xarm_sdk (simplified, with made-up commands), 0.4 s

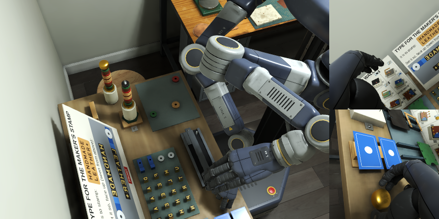R 326 266 837, 0 -1 -100, 63 78 -1, 45, tips 15 17 124, 24 77 125, 6 77 125, -10 40 66, -21 40 59. L 421 321 1260, 25 -5 -97, -95 16 -26, 96, tips 15 12 123, 21 -106 124, 4 -106 125, -13 -107 122, -28 -104 102. Base. Camera 669 549 2022, -19 -50 -85, -94 35 0
right.set_servo_cartesian([325.7, 266.5, 836.5, -179.6, 0.1, 141.0])
right.set_gripper_position(398)
right.move_thumb(15.3, 16.9, 124.3)
right.move_index(23.6, 76.9, 125.1)
right.move_middle(6.0, 76.6, 125.1)
right.move_ring(-9.6, 40.3, 66.4)
right.move_little(-21.0, 39.5, 59.0)
left.set_servo_cartesian([420.5, 321.4, 1260.4, -165.1, -0.1, -99.8])
left.set_gripper_position(850)
left.move_thumb(15.0, 12.0, 123.1)
left.move_index(21.1, -105.7, 124.2)
left.move_middle(4.0, -106.2, 125.3)
left.move_ring(-12.5, -106.9, 121.5)
left.move_little(-28.1, -104.4, 102.2)
base.move(0.0, 0.0, 0.0)

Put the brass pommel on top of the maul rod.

right.set_servo_cartesian([325.8, 266.6, 836.6, -179.7, 0.2, 141.0])
right.set_gripper_position(320)
right.move_thumb(15.3, 21.8, 124.3)
right.move_index(23.6, 72.9, 125.1)
right.move_middle(6.0, 71.6, 125.1)
right.move_ring(-9.6, 40.4, 66.6)
right.move_little(-20.8, 39.5, 59.1)
left.set_servo_cartesian([420.5, 321.3, 1260.3, -165.2, 0.0, -99.8])
base.move(-0.1, 0.0, 0.0)
